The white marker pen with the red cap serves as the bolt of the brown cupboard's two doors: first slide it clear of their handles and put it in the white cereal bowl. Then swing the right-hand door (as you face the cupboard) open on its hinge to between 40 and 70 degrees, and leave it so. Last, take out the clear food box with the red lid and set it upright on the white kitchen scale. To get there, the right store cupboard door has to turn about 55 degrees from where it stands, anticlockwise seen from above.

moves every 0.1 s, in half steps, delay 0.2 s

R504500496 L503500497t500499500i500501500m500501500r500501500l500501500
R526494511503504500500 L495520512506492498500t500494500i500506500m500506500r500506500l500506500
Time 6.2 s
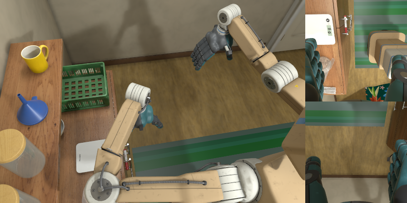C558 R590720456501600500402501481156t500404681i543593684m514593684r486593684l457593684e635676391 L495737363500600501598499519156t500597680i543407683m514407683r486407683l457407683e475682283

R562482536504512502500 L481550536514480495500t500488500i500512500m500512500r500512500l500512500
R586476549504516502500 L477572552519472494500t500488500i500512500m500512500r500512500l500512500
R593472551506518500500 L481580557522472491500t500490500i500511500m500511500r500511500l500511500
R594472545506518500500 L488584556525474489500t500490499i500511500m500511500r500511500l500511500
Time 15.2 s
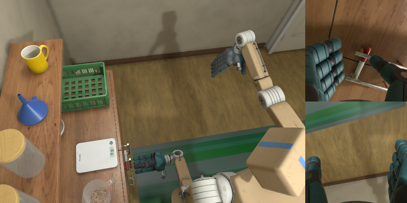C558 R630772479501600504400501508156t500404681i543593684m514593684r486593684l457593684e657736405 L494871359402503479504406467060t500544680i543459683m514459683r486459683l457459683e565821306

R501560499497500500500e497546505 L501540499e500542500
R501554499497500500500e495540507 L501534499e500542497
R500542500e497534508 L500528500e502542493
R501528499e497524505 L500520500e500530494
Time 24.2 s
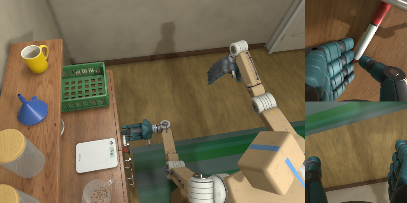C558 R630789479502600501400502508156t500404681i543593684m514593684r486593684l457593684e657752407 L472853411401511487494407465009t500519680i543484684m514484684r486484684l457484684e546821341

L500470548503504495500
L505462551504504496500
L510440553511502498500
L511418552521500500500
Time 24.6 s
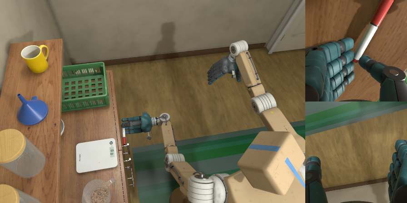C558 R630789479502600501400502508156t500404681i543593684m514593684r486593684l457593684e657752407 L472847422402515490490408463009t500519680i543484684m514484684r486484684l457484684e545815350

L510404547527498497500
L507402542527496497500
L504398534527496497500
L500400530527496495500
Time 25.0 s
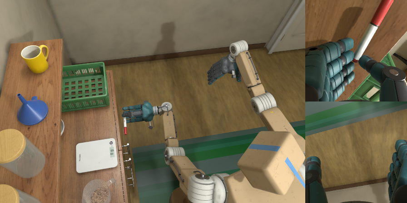C558 R630789479502600501400502507156t500404681i543593684m514593684r486593684l457593684e657752407 L474827433402518491489416447009t500519680i543484684m514484684r486484684l457484684e545809357

L496396522529494493500
L492394518529492490500
L484394509529492488500
L477394501529494485500
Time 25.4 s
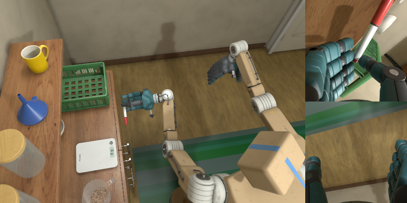C558 R630789479502600501400502507156t500404681i543593684m514593684r486593684l457593684e657752407 L473804439404526491488430429009t500519680i543484684m514484684r486484684l457484684e540801363

L471396494527496482500
L462398488527498479500t500495498i500502499
L453402480523500477500
L445410471518502476500
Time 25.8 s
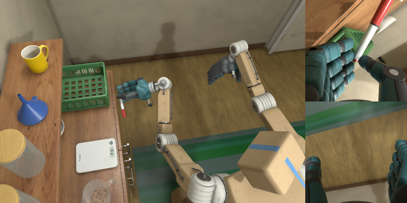C558 R630789479502600501400502508156t500404681i543593684m514593684r486593684l457593684e657752407 L466781439409541495482449416009t500519680i543484684m514484684r486484684l457484684e529790367

L435420466514506477500
L429428462510510478500t500494498i500503499r500503499l500503499
L420440458507512481500t500496498i500502499r500502499l500502499
L413452457504512483500t500495498
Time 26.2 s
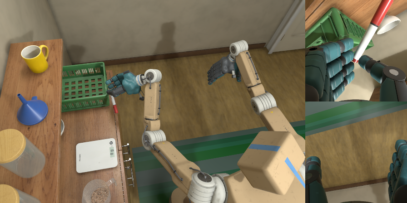C558 R630789479502600501400502508156t500404681i543593684m514593684r486593684l457593684e657752407 L452764432418557504470463412009t500519680i543484684m514484684r486484684l457484684e510775363

L409466458504510486500t500494498i500503499m500503499r500503499l500503499
L406478460505508488500t500493498
L403488463508504491500t500492497i500504499r500504499l500504499
L400494466512502492500t500491497m500504499
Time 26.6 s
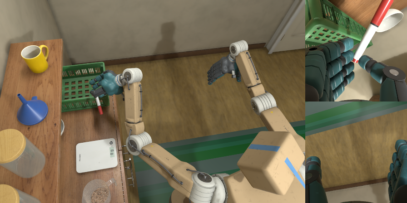C558 R629789479502600501400502508156t500404681i543593684m514593684r486593684l457593684e657752407 L431756424426566512460470413009t500519680i543484683m514484683r486484683l457484683e493762351

L401502470513500497500
L401510470514496498500t500491496i500504498r500504498l500504498
L401516470517494501500
L403520469517492504500
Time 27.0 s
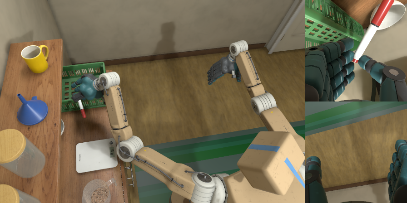C558 R629789479502600501400502507156t500404681i543593684m514593684r486593684l457593684e657752407 L408756417429568517460480411008t500518680i543485684m514485684r486485684l457485684e485754342

L403526466515492505500
L406528466517492507500
L410534462515490508500
L415540458514488509500
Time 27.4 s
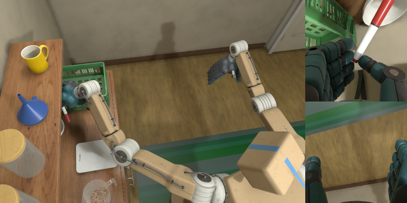C558 R629789479502600501400502507156t500404681i543593684m514593684r486593684l457593684e658752407 L386761410427565520466491406008t500518679i543485683m514485683r486485683l457485683e482751337

L418546455513490512500
L428546455512492513500
L458532471505494509500
hold
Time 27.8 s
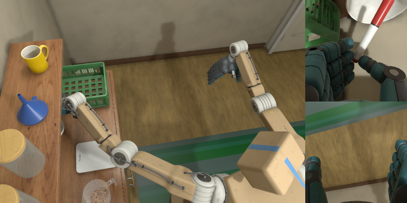C558 R629789479502600501400502507156t500404681i543593684m514593684r486593684l457593684e658752407 L367770401421558520474498404008t500518679i543485683m514485683r486485683l457485683e481751334

hold
Lt500493498i500504499r500504499l500504499
Lt500496499i500502499m500502499r500502499l500502499
Lt500497500m500502500
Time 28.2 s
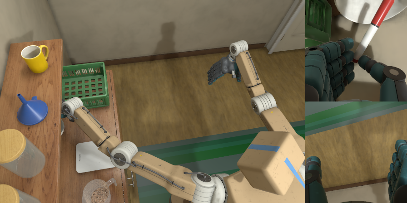C558 R630789479502600501400502508156t500404681i543593684m514593684r486593684l457593684e658752407 L365772400420557520475498403008t500518679i543485683m514485683r486485683l457485683e481751335

L506500498
L507500499t500496499
hold
hold
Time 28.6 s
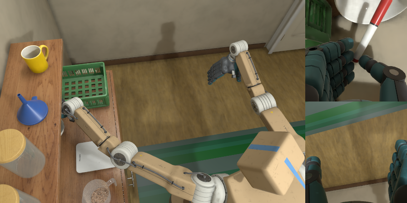C558 R629789479502600501400502508156t500404681i543593684m514593684r486593684l457593684e658752407 L366772400420556520475498403009t500519680i543485683m514484683r486485683l457485683e481751334

hold
L504518496
L504536496496500498500
L504544496495502497500
L506540498496502498500t500495498
